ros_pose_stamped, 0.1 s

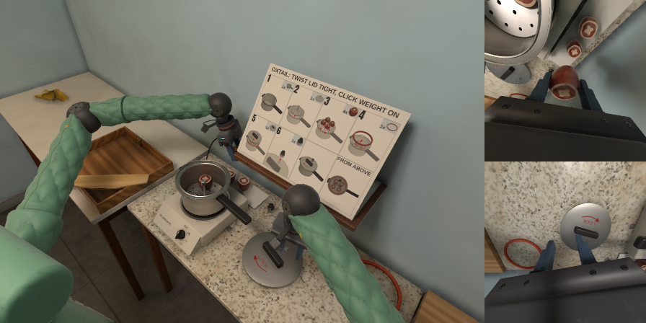R 601 -264 996, 0 0 -100, -18 98 0, 40. L 818 125 1006, 12 -28 -95, 93 36 1, 52. Camera 173 -434 1716, 58 48 -66, 64 -76 1
right_pose: {position: {x: 0.6005, y: -0.2636, z: 0.9959}, orientation: {x: -0.090, y: 0.996, z: -0.001, w: 0.001}}
right_gripper: {position: 0.0400}
left_pose: {position: {x: 0.8184, y: 0.1248, z: 1.0062}, orientation: {x: 0.557, y: 0.816, z: -0.084, w: 0.130}}
left_gripper: {position: 0.0525}

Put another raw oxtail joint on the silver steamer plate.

right_pose: {position: {x: 0.6006, y: -0.2637, z: 0.9961}, orientation: {x: -0.090, y: 0.996, z: -0.001, w: 0.002}}
left_pose: {position: {x: 0.7861, y: 0.1275, z: 1.0339}, orientation: {x: 0.528, y: 0.835, z: -0.083, w: 0.131}}
left_gripper: {position: 0.0477}
